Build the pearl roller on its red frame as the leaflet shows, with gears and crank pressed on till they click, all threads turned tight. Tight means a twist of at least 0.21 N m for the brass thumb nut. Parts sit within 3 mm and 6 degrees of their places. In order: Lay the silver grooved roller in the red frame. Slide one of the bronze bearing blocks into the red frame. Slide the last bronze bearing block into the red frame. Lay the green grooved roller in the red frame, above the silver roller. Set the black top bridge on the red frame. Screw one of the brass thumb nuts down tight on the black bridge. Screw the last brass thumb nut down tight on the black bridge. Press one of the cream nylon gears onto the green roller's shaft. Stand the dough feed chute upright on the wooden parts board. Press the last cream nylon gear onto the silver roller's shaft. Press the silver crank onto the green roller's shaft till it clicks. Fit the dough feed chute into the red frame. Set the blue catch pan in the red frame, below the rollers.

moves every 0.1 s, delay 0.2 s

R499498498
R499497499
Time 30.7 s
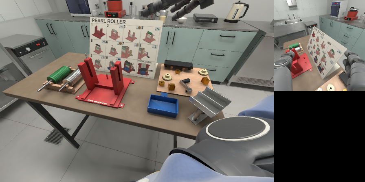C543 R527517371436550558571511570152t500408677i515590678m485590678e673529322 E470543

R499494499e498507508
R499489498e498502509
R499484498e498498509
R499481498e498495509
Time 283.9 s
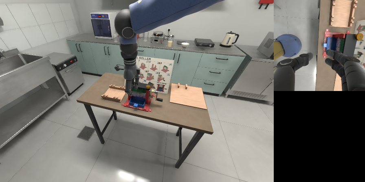C539 R495603376503600509528491595039t500469677i515530678m485530678e590475339 E502539

hold
hold
hold
hold
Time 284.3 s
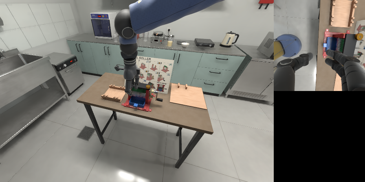C539 R495603376503600509528491595039t500469677i515530678m485530678e590475339 E502539

done
